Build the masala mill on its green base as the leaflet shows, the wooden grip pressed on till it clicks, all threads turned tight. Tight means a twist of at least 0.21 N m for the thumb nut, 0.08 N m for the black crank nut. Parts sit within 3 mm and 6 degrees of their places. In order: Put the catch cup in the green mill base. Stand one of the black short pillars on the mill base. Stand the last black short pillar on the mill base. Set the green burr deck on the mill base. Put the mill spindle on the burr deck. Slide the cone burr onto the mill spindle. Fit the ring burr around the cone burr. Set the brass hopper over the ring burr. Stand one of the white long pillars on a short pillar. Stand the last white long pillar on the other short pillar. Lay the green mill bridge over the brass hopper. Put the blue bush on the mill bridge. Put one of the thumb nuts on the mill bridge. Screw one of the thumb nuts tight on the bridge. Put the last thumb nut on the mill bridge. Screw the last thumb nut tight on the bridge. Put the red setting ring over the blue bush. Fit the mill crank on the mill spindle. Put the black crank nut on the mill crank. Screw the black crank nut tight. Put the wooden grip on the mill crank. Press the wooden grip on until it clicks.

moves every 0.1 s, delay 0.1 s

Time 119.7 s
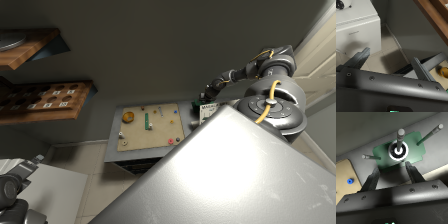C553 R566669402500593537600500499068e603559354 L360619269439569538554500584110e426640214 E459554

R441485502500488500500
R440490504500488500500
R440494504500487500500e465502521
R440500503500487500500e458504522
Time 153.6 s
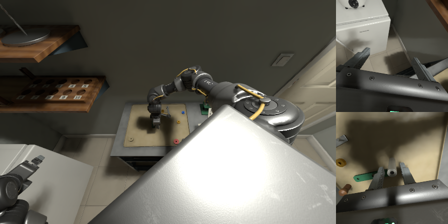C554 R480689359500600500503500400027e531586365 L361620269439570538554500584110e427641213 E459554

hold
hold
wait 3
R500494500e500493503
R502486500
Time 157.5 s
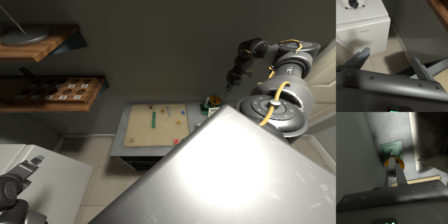C554 R608643405500600500503500400020e610553348 L361619269439570538554500584110e427640213 E459554

R499500499
hold
hold
hold
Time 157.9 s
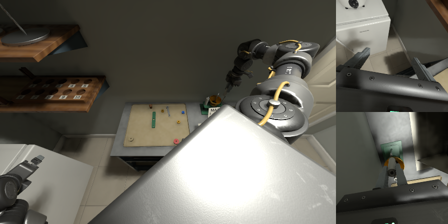C554 R608643405500600500503500400020e610553348 L360619269439570538554500584110e427640213 E459554

R504500500
R508501500
R509504499
R507507500
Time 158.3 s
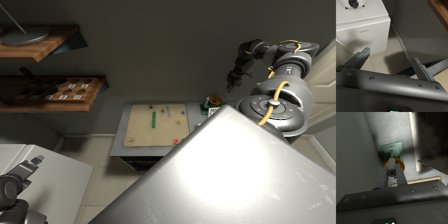C554 R610643405500600500503500400020e610553348 L360619269439570538554500584110e427640213 E459554

R504509500
R502509500
R500509500
R500511500
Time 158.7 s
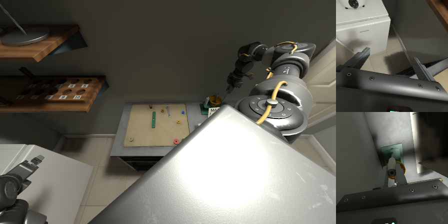C554 R612647405500600500503500400020e609554349 L360619269439570538554500584110e427640213 E459554

R500516499
R500522500
R500525500
R500526500
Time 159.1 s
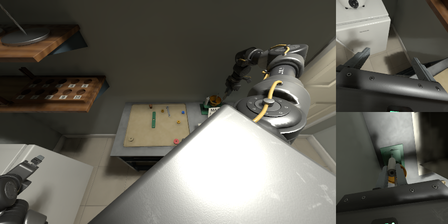C554 R612655405500600500503500400020e607557351 L360619269439570538554500584110e427640213 E459554

R500526500
R500526500
R500524499501500499500
R500522499
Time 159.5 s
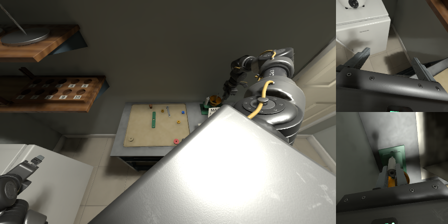C554 R612665405500600500503500400020e603562353 L361619269439570538554500584110e427640213 E459554

R500516500
R500510500
R500504500
hold
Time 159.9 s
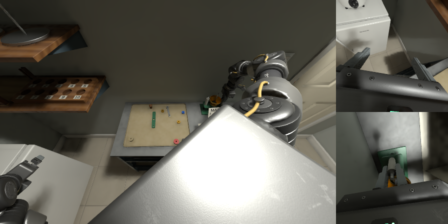C554 R612670405501600501503501400020e602565353 L361619269439570538554500584110e427640213 E459554

hold
hold
R500500500500500500514
hold
hold
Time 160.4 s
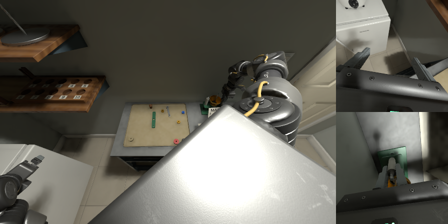C554 R612670405501600501503501400028e602565353 L360619269439570538554500584110e427640213 E459554

hold
R500499500
R500494500
R499485500
